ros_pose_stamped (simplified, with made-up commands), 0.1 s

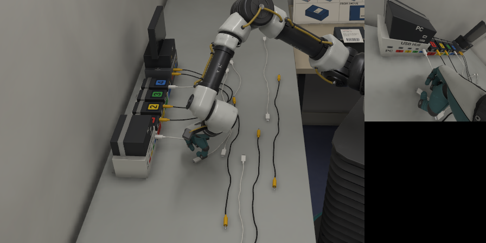R 442 -460 877, 5 -1 -100, -30 -95 0, 9, tips 18 30 106, 18 64 108, 6 43 73, -10 40 63, -22 39 58. Base. Camera 1237 204 1815, -59 -52 -62, -61 79 -8
pose: {position: {x: 0.4424, y: -0.4599, z: 0.8771}, orientation: {x: 0.988, y: -0.154, z: 0.026, w: 0.003}}
gripper: {position: 0.0087}
thumb: {thumb_x: 0.0178, thumb_y: 0.0298, thumb_z: 0.1063}
index: {index_x: 0.0177, index_y: 0.0640, index_z: 0.1083}
middle: {middle_x: 0.0060, middle_y: 0.0430, middle_z: 0.0728}
ring: {ring_x: -0.0100, ring_y: 0.0399, ring_z: 0.0635}
little: {little_x: -0.0217, little_y: 0.0390, little_z: 0.0581}
base: {forward: 0.0000, left: 0.0000, turn_left: 0.000}

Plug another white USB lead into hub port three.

pose: {position: {x: 0.4376, y: -0.4569, z: 0.8811}, orientation: {x: 0.987, y: -0.158, z: 0.021, w: 0.001}}
thumb: {thumb_x: 0.0177, thumb_y: 0.0296, thumb_z: 0.1067}
index: {index_x: 0.0170, index_y: 0.0644, index_z: 0.1085}
middle: {middle_x: 0.0060, middle_y: 0.0433, middle_z: 0.0739}
ring: {ring_x: -0.0100, ring_y: 0.0400, ring_z: 0.0648}
little: {little_x: -0.0215, little_y: 0.0394, little_z: 0.0594}
